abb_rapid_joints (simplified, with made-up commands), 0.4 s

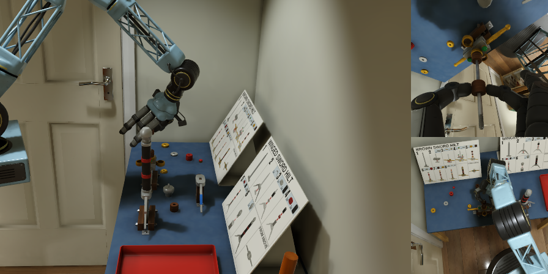R joints -16 33 -31 108 38 75 120, 597 34 212, -30 44 -84, -90 -43 10, 25, tips 0 -26 158, 30 95 176, 0 22 160, -30 100 175. Torso joints 448. Camera 113 -1361 791, 42 82 -37, 90 -44 4
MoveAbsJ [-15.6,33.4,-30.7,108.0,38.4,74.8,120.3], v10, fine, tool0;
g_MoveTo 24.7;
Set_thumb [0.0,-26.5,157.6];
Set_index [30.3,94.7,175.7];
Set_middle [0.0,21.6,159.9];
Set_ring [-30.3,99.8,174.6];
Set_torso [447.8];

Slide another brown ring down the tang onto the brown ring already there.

MoveAbsJ [-14.3,37.7,-29.0,109.1,41.0,70.4,117.0], v150, fine, tool0;
g_MoveTo 9.9;
Set_thumb [0.0,-23.3,156.5];
Set_index [30.3,94.8,175.6];
Set_middle [0.0,16.5,158.2];
Set_ring [-30.3,100.4,174.4];
